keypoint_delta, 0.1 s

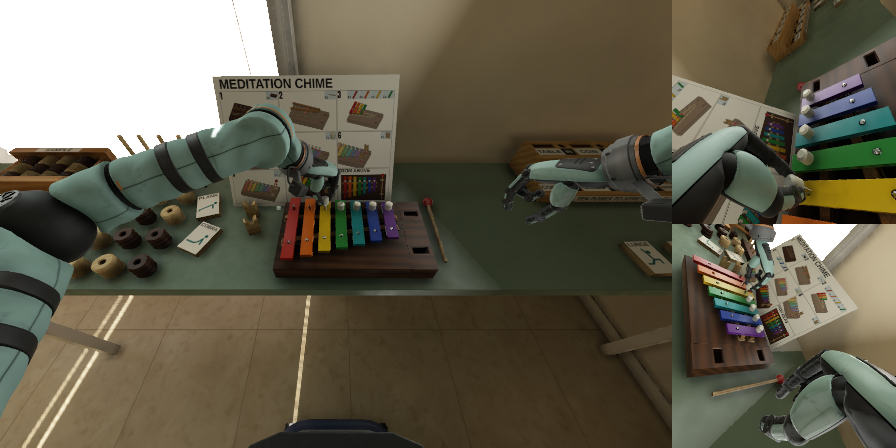R 303 282 264, 0 100 0, -57 0 82, 13, tips 13 21 105, 13 57 106, 5 37 62. L -22 359 375, 0 100 0, -77 0 -64, 4, tips 13 -26 104, 13 -49 106, 5 -38 53. Base. Head 0 34. Camera 1234, 0 77 64, 100 0 0

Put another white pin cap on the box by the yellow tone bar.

R501500500502501497496501504t500500500i500500500m500500500 L499500500505501503498501497t501489497i502512496m500500500 B500500500 E500500
